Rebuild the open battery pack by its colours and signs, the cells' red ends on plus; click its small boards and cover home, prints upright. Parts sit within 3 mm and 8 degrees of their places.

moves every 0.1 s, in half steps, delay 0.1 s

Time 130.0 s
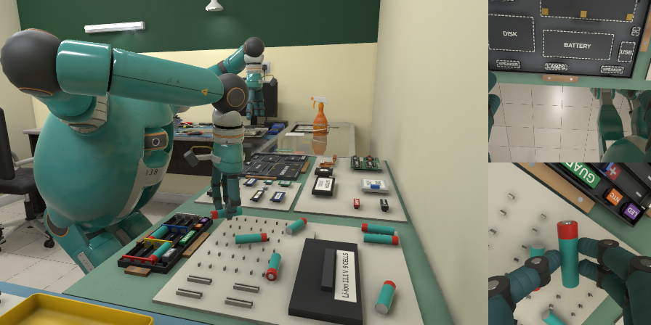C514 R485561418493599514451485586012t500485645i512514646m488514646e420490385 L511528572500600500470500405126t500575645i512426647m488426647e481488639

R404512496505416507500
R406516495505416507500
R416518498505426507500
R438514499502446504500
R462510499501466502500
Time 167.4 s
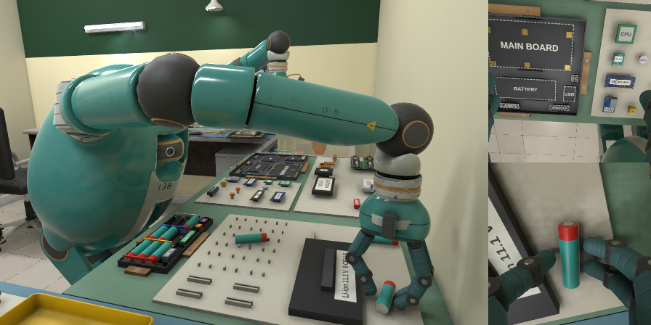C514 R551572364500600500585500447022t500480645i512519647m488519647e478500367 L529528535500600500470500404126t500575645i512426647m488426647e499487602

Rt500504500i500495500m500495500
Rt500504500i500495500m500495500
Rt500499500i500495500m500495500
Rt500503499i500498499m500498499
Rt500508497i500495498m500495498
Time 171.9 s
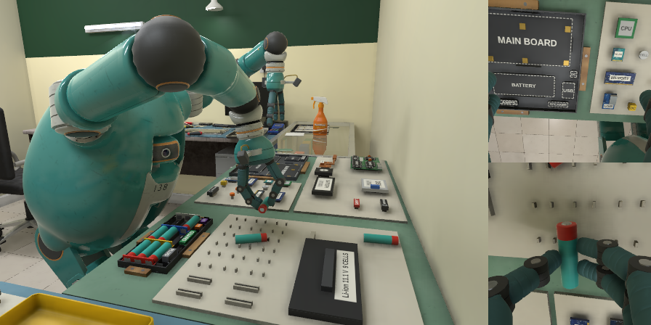C514 R506563436519598494406520528012t500484645i512513646m488513646e470488371 L521528535500600500470500404126t500575645i512426647m488426647e491488601

B448483501
B444482501
B444482501
B448483500
B455485500
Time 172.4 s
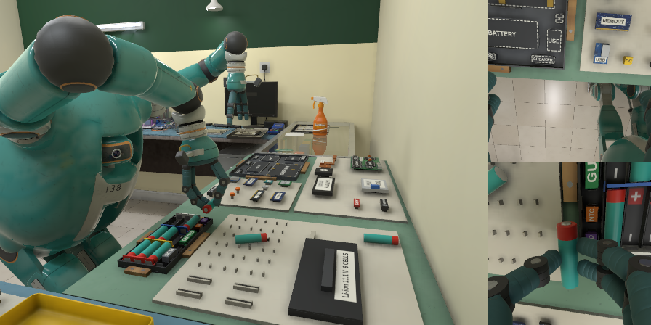C514 R474562436520598494406521528012t500484645i512513646m488513646e440488371 L489527534501600500471500404126t500575645i512426647m488426647e459488601

B465488500
B477493501
B490497500
hold
hold
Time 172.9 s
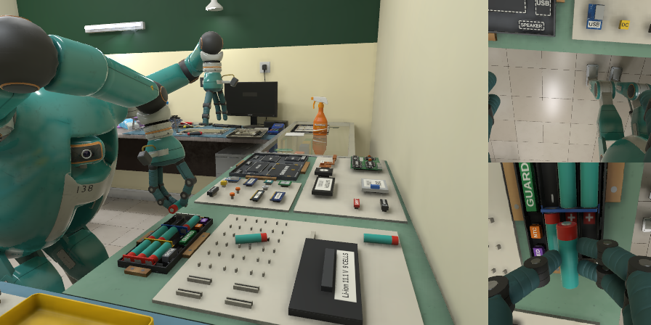C514 R462562435520598494406521528012t500484645i512513646m488513646e428488370 L477528534501600500471500404126t500575645i512426647m488426647e448488601

hold
hold
hold
hold
hold
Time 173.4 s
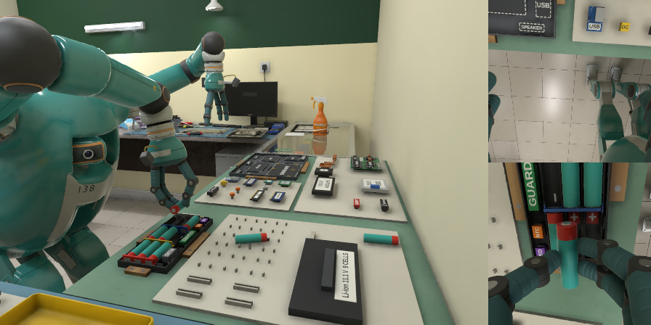C514 R463563435520598494406521528012t500484645i512513646m488513646e428488370 L478528534500600500471500404126t500575645i512426647m488426647e448488601

R501504497
R501510493
R501518493
R501524497
R500524500
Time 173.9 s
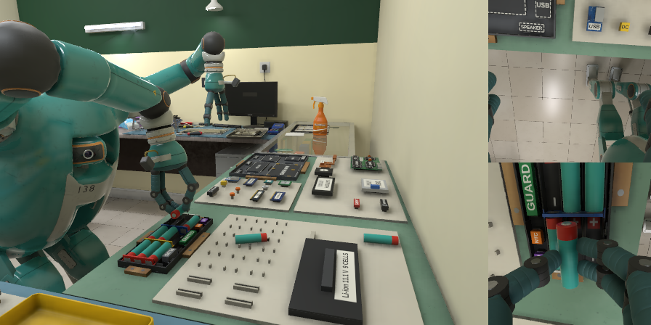C514 R463566434520598494406521528012t500484645i512513646m488513646e428491370 L478528534500600500471500404126t500575645i512426647m488426647e448488601

R500522500
R500516500
R500510500
hold
hold
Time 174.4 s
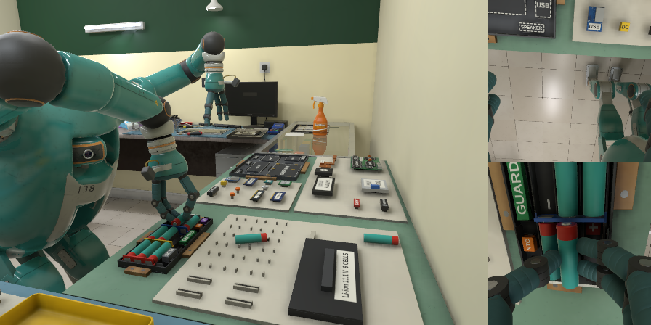C514 R463570434520598494406520528012t500484645i512513646m488513646e429493370 L478528534500600500471500404126t500575645i512426647m488426647e448488601

hold
R500500500t500506498i500495498m500496499
Rt500499500i500499500m500499500
Rt500499500i500502500m500502500
Rt500497500i500503500m500503500
Rt500496500i500505500m500505500
Ri500506500m500505500
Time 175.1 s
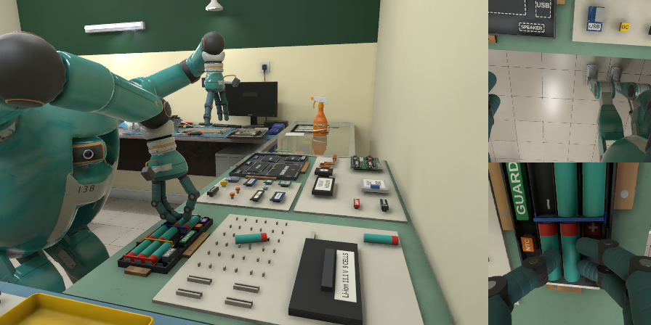C514 R463570434520598494406520528016t500482645i512515646m488515646e429493370 L478528534500600500471500404126t500575645i512426647m488426647e448488601

Rm500504500
hold
R500494500
R500482500
R513470494502512504500
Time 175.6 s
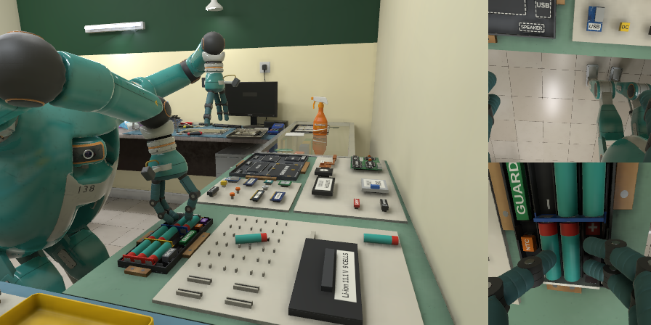C514 R463569434520598494406520528024t500479645i512520647m488520646e429492370 L478528534500600500471500404126t500575645i512426647m488426647e448488601

R538460481505536511500
R565460469506558515500
R588470457509570516500e510494513
R598484450511576515500e516504517
R602494449514578511500e522514521
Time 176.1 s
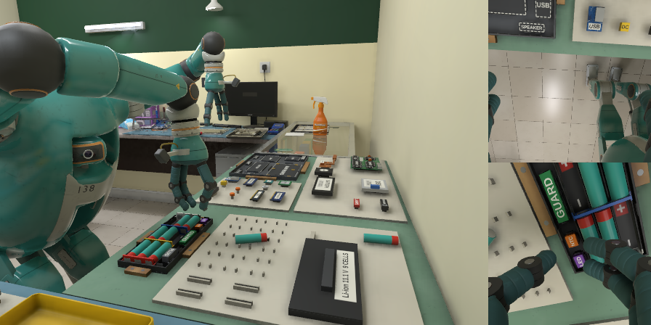C514 R479560426506600495427508568024t500479645i512521647m488520646e431490372 L478528534500600500471500404126t500575645i512426647m488426647e448488601

R600508450515578509500
R598516448516576506500
R581522456512564503500
R556522469504546500500
R532518484499526498500
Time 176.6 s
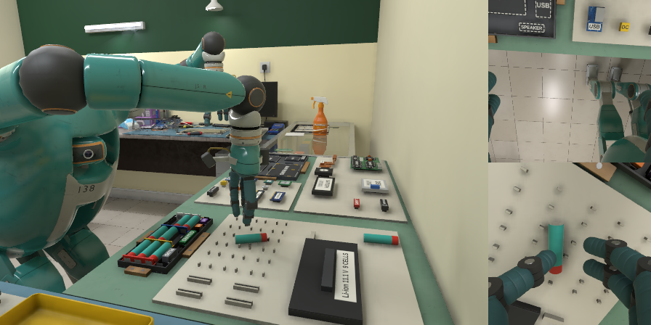C514 R503563413498600508485492599024t500479645i512521647m488520646e437498378 L478528534500600500471500404126t500575645i512426647m488426647e448488601

hold
R502500499499502498500
hold
R500500500
hold
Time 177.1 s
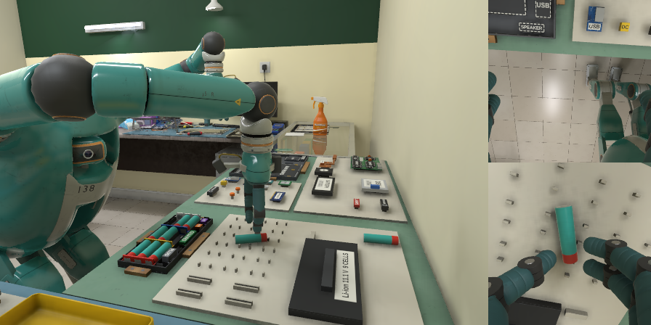C514 R506565412499600507493493599024t500479645i512521647m488520646e438499379 L478528534500600500471500404126t500575645i512426647m488426647e448488601

hold
R502500499
hold
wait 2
R502512499500502500500
R501522497500504500500
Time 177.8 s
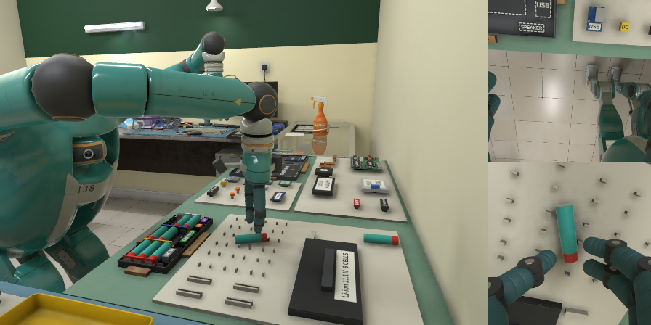C514 R506566412500600507494493600024t500479645i512521647m488520646e438500379 L478528534500600500471500404126t500575645i512426647m488426647e448488601

R501526497e500506500
R500526500
R501520502
R500516500
hold
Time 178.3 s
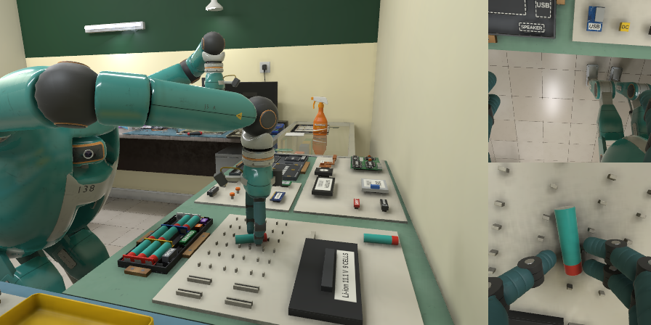C514 R506572412500600507495493600024t500479645i512521647m488520646e439502379 L478528534500600500471500404126t500575645i512426647m488426647e448488601

R500502500
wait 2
Rt500505500i500495500m500496500
hold
Rm500496500
Rt500505500i500495500m500495500
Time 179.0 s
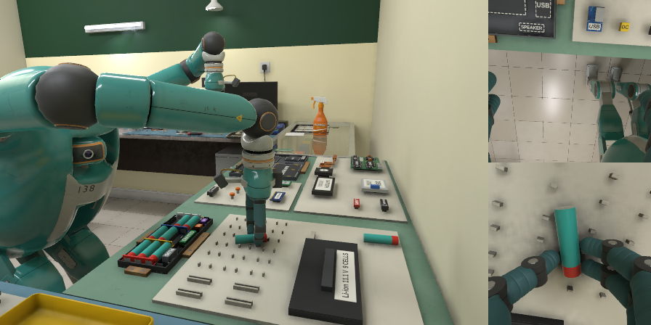C514 R506572412500600507495493600017t500483645i512517647m488517646e439502379 L478528534500600500471500404126t500575645i512426647m488426647e448488601

Rt500502500i500495500
Rt500499500i500498500m500501500
Rt500505498i500497499m500497499
Rt500510496i500494497m500493497
Rt500514494i500491496m500490496
